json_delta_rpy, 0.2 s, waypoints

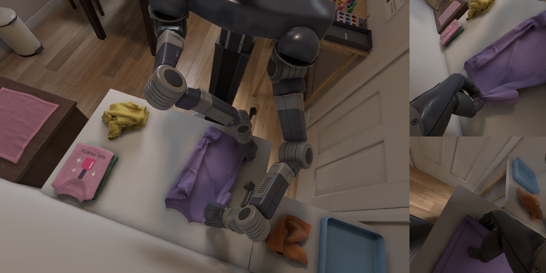R 258 205 804, -4 -24 -97, 15 96 -24, 47, tips 15 16 124, 21 78 126, 4 78 125, -13 77 122, -28 79 109. L 560 191 863, -1 22 -97, -5 97 22, 2, tips 16 -40 123, 21 -57 125, 4 -57 125, -12 -52 122, -28 -55 109. Base. Camera 628 104 1615, -41 -9 -91, -37 93 7

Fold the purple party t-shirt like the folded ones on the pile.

{"right": {"position": {"x": -28.6, "y": 3.1, "z": -0.7}, "rotation": {"roll": 0.0, "pitch": -0.1, "yaw": 0.1}, "grip": 0.45, "thumb": {"thumb_x": 0.0, "thumb_y": 1.5, "thumb_z": 0.0}, "index": {"index_x": 0.0, "index_y": -2.1, "index_z": 0.0}, "middle": {"middle_x": 0.0, "middle_y": -1.6, "middle_z": 0.0}, "ring": {"ring_x": 0.0, "ring_y": 0.3, "ring_z": -0.3}, "little": {"little_x": 0.3, "little_y": 0.5, "little_z": 0.0}}, "left": {"position": {"x": 0.0, "y": -0.7, "z": 0.3}, "grip": 0.00, "thumb": {"thumb_x": 0.0, "thumb_y": -6.9, "thumb_z": -3.2}, "index": {"index_x": 0.4, "index_y": 4.6, "index_z": -1.1}, "middle": {"middle_x": 0.1, "middle_y": 1.8, "middle_z": -0.9}, "ring": {"ring_x": 0.0, "ring_y": -0.9, "ring_z": 0.0}, "little": {"little_x": 0.2, "little_y": -0.7, "little_z": 0.0}}, "base": {"forward": -0.3, "left": -0.4, "turn_left": 0.0}}
